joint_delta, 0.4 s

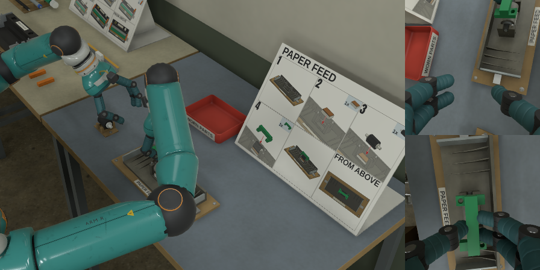R joints 118 44 -57 85 92 -100 66, 558 -28 103, 3 13 -99, 100 3 4, 7, tips 0 -12 143, 12 12 145, -12 12 146. L joints 90 63 -25 118 -103 94 -102, 553 135 136, 44 -33 -84, -89 -26 -37, 43, tips 0 31 145, 12 -29 147, -12 -29 147. Torso joints 323. Base. Camera 91 -880 957, 44 64 -63, 83 -56 1

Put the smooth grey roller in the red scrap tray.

R484604535629466521638493t500526485i500478489m500476488 L500500500500500500500501t500500500i500500500m500500500
